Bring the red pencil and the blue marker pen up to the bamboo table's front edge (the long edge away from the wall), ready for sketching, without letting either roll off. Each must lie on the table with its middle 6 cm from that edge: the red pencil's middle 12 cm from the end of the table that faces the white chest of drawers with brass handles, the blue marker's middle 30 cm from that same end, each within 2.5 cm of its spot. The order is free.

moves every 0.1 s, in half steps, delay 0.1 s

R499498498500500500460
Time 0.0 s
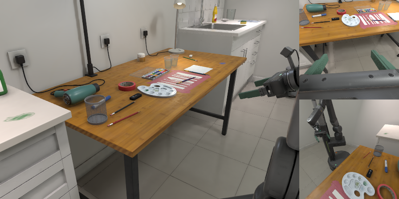C526 R586581428444549567573491568110e583476345

R485500500501496498460
R464500505500488494460
R437502510501480488500
R416502513502472484500
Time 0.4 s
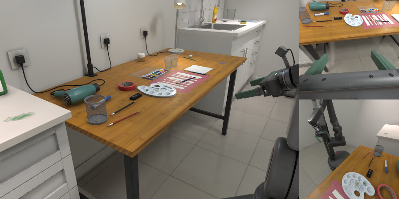C526 R579581429441551562567487574091e581476345

R403504514501468482460
R401506515501468480460
R401506515501466480470
R401506513501466482500
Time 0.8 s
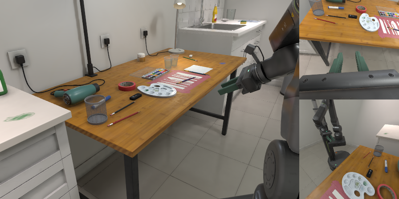C526 R561582433436559550548479585023e576476346

R403508514501468482500
R403508514501468482500
R403508516501466482500
R405510516501466482500
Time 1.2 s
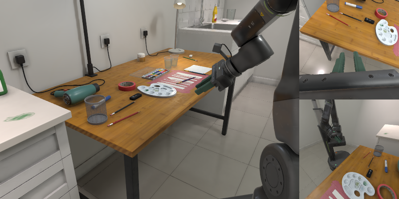C526 R540584436435568533522475594022e570476351

R405512514503468482500
R406512512503468482500
R406514512501466482500
R407518515501466482500
